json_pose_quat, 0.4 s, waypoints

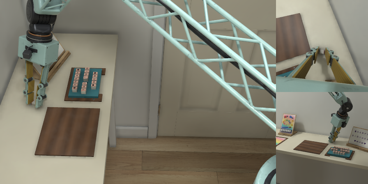R 805 -553 29, 17 34 -93, 90 -43 0, 31. Base. Camera 406 424 1035, 1 -71 -70, -100 -2 1
{"arm": {"position": [0.805, -0.553, 0.029], "rotation": [0.101, -0.831, -0.522, -0.164], "gripper": 0.031}, "base": [0.000, 0.000, 0.000]}

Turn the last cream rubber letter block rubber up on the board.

{"arm": {"gripper": 0.014}}
